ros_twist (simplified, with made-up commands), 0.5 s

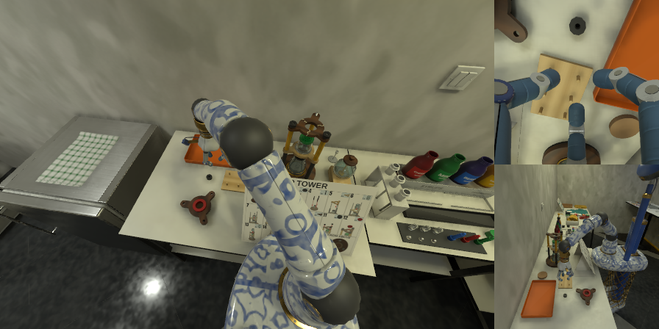R 487 373 151, 0 1 -100, 97 -24 0, 38, tips 0 -27 147, 23 13 146, -23 13 147. Base. Head 8 53. Camera 14 162 774, 59 8 -80, 14 -99 0

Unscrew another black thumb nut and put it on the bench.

twist: {linear: {x: 0.037, y: -0.141, z: 0.168}, angular: {x: 0.00, y: 0.02, z: -1.25}}
gripper: {position: 0.038}
thumb: {thumb_x: 0.000, thumb_y: 0.000, thumb_z: 0.000}
index: {index_x: 0.000, index_y: 0.000, index_z: 0.000}
middle: {middle_x: 0.000, middle_y: 0.000, middle_z: 0.000}
cmd_vel: {linear: {x: 0.000, y: 0.000}, angular: {z: 0.000}}
head: {pan: 0.00, tilt: 0.00}
